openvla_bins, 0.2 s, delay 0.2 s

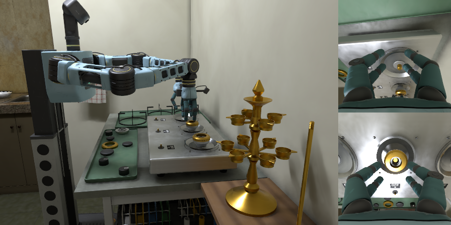R 87 16 1110, 2 97 25, 11 25 -96, 52, tips 19 -34 131, 19 34 131, -19 34 131, -19 -35 131. L 66 -31 1357, 2 100 6, 100 -2 1, 40, tips 19 28 131, 19 -28 131, -19 -28 131, -19 28 131. Base. Camera 1302, -2 -97 -25

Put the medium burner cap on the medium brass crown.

87 136 132 128 142 131 127 128 128 128 128 128 128 128 128 128 128 128 128 128 128 128 128 128 128 93 128 128 128 128 128 128 128 128 128 128 128 128 128 128 128
